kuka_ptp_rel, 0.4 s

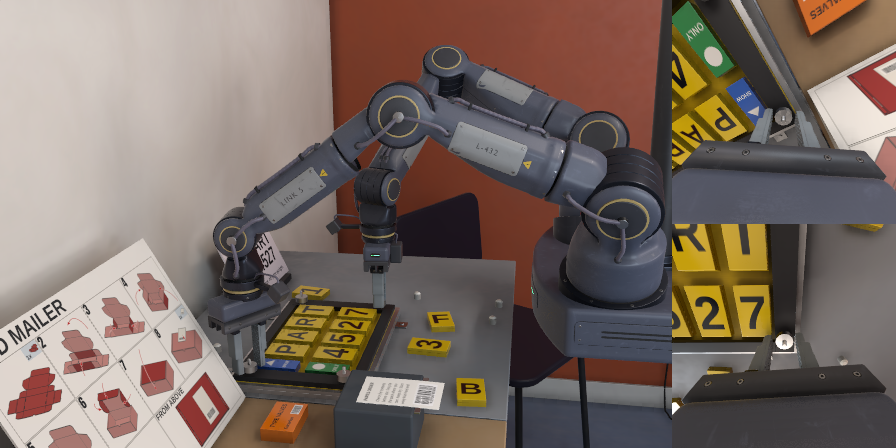R joints 6 64 31 96 -66 53 -119, 468 -56 843, 0 0 -100, 8 -100 0, 32. L joints -4 69 -25 56 4 55 138, 630 254 843, 0 0 -100, 57 82 0, 32. Torso joints 574. Base. Camera 202 1341 1413, 23 -93 -28, -97 -23 -4

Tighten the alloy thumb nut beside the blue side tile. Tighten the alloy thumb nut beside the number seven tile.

R: PTP_REL {A1 0.05, A2 0.22, A3 -0.05, A4 -0.18, A5 -0.09, A6 0.10, A7 4.99}
R: GRIP(0.1)
L: PTP_REL {A1 0.17, A2 -0.18, A3 0.87, A4 0.64, A5 -1.30, A6 -1.06, A7 -4.09}
L: GRIP(0.1)
